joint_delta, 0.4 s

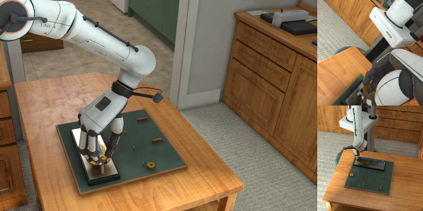R joints -39 45 81 -35 111 146, 459 298 103, 0 -1 -100, -81 -58 1, 14, tips 21 50 176, 35 84 177, 9 86 177, -15 61 79, -31 60 72. Torso joints 520. Base. Camera 506 -515 792, 11 84 -53, 99 -9 7

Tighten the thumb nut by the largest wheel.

R501500500503500503501t500498500i500501500m500501500r500501500l501500500 B500500500
